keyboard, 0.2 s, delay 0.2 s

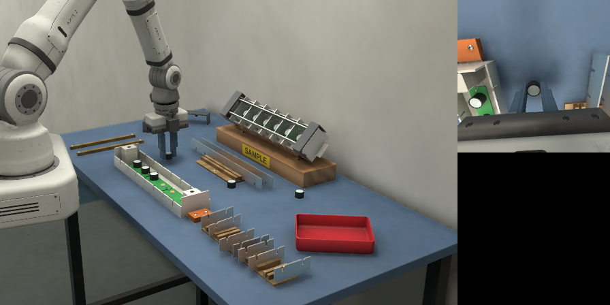R -169 645 1672, 0 100 1, 84 -1 54, 22. Base. Camera 670, 0 36 93, 100 0 0

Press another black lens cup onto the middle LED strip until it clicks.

> d1 r20 s36 x21
